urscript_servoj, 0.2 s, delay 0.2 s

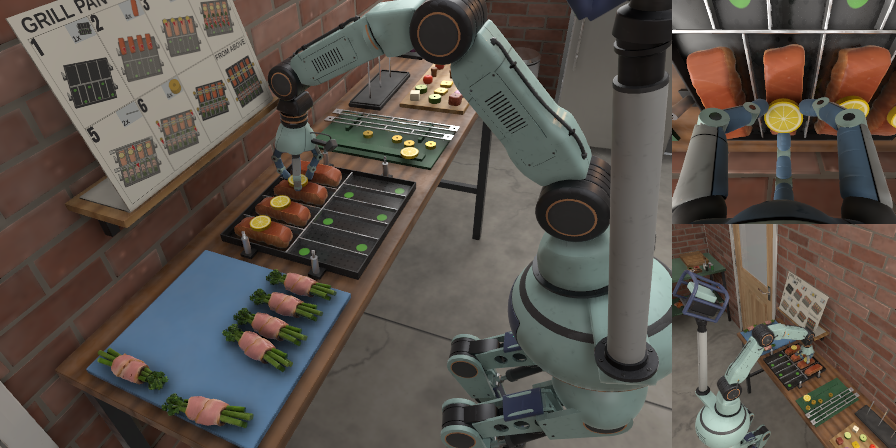R joints 13 23 84 3 56 -63, 541 -125 57, 11 -2 -99, 66 75 6, 42, tips 0 -29 147, 24 14 147, -26 15 146. Torso joints 147. Base. Camera 132 789 692, 27 -74 -62, -96 -26 -10
servoj([0.2313, 0.3937, 1.4617, 0.0593, 0.9826, -1.0981])
rq_move(180)
set_thumb([0.000, -0.029, 0.147])
set_index([0.024, 0.014, 0.147])
set_middle([-0.026, 0.015, 0.146])
set_torso([0.147])
set_base([0.000, 0.000, 0.0000])

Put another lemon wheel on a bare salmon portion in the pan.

servoj([0.2309, 0.4037, 1.4628, 0.0597, 0.9768, -1.0982])
rq_move(206)
set_thumb([0.000, -0.023, 0.145])
set_index([0.016, 0.010, 0.144])
set_middle([-0.019, 0.011, 0.144])
